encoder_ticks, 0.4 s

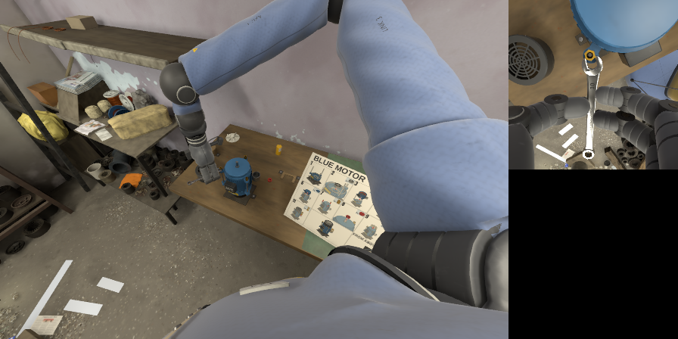R joints 111 21 -112 123 -68 9 -3, 596 -5 175, 1 1 -100, -98 -21 -1, 4, tips 0 -15 159, 15 11 160, -15 10 160. Torso joints 747. Base. Head -20 49. Camera 130 -30 710, 61 -22 -76, -34 -94 0
3316,2290,777,3443,1276,2148,2017,4,0,-15,159,15,11,160,-15,10,160,747,0,0,2048,1823,2605

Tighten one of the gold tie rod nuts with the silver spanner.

3316,2298,774,3443,1275,2148,2007,0,0,-12,158,15,9,159,-15,8,158,747,0,0,2048,1824,2604
